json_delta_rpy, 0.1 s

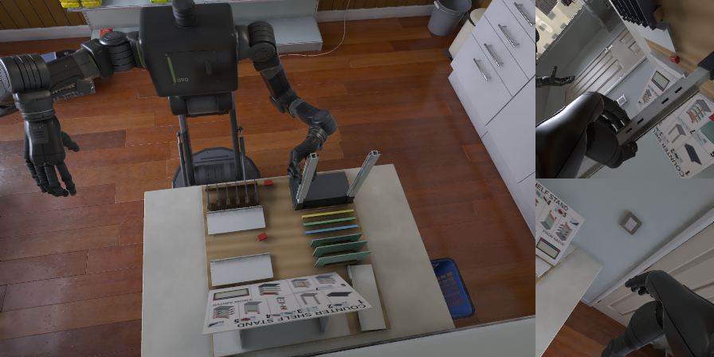R 471 -282 1278, 0 0 -100, 100 0 0, 96, tips 15 -12 123, 21 106 124, 4 106 125, -13 107 122, -28 104 102. L 437 314 1032, 100 -1 2, 0 100 9, 27, tips 15 -26 124, 21 -68 125, 4 -67 125, -12 -66 121, -28 -65 109. Base. Camera 930 76 1981, -47 11 -88, 15 99 4

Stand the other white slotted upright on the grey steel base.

{"left": {"position": {"x": 0.0, "y": -0.7, "z": -5.3}, "rotation": {"roll": 0.3, "pitch": -0.1, "yaw": 0.0}, "grip": 0.12}}
